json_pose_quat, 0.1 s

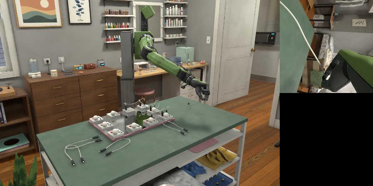R 414 -777 986, 3 -84 -55, 100 0 5, 1, tips 13 34 125, 16 56 126, 6 44 66, -10 42 59. Base. Camera 74 -2049 1415, -4 96 -29, 100 3 -2
{"arm": {"position": [0.414, -0.777, 0.986], "rotation": [0.352, 0.629, 0.615, -0.319], "gripper": 0.001, "thumb": [0.013, 0.034, 0.125], "index": [0.016, 0.056, 0.126], "middle": [0.006, 0.044, 0.066], "ring": [-0.010, 0.042, 0.059]}, "base": [0.000, 0.000, 0.000]}

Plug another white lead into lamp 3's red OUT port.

{"arm": {"position": [0.416, -0.771, 0.995], "rotation": [0.355, 0.625, 0.603, -0.345], "gripper": 0.000, "thumb": [0.014, 0.042, 0.123], "index": [0.017, 0.048, 0.124]}}
